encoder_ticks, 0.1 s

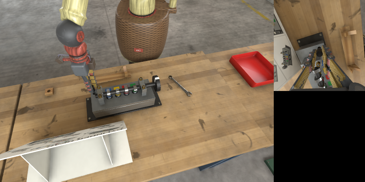R joints 16 24 32 82 0 42 -113, 625 -165 130, 1 -1 -100, -99 -13 -1, 18. Torso joints 255. Base. Camera 1027 107 705, -57 -8 -82, -14 99 -1
2225,2316,2409,2976,2046,2531,766,18,255,0,0,2048

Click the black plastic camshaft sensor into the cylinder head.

2224,2318,2409,2975,2045,2530,767,0,255,0,0,2048
